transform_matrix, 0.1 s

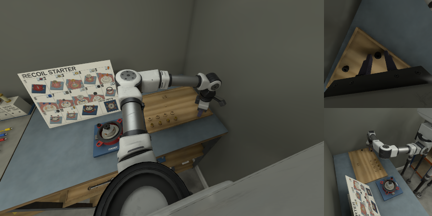R 575 -378 31, 1 -1 -100, -77 64 -1, 34. Base. Camera 243 -25 574, 61 -21 -76, -32 -95 0
matrix: -0.641 -0.767 0.006 0.575 -0.767 0.641 -0.014 -0.378 0.007 -0.013 -1.000 0.031; gripper: 0.034
base: 0.000 0.000 0.000

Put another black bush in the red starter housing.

gripper: 0.008
